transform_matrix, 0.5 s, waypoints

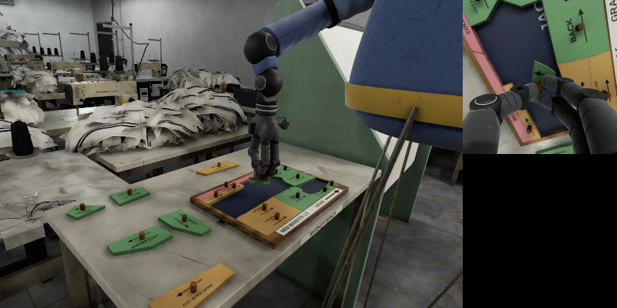R 484 -178 92, 0 0 -100, -90 44 0, 1, tips 0 -14 176, 15 13 179, -15 7 177. Base. Camera 47 505 427, 59 -73 -33, -76 -64 5
matrix: -0.438 -0.899 0.003 0.484 -0.899 0.438 -0.001 -0.178 -0.001 -0.003 -1.000 0.092; gripper: 0.001; thumb: 0.000 -0.014 0.176; index: 0.015 0.013 0.179; middle: -0.015 0.007 0.177
base: 0.000 0.000 0.000

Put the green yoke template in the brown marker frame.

matrix: -0.868 -0.496 -0.001 0.432 -0.496 0.868 0.002 -0.255 0.000 0.002 -1.000 0.092; gripper: 0.000; thumb: 0.000 -0.011 0.175; index: 0.015 0.009 0.178
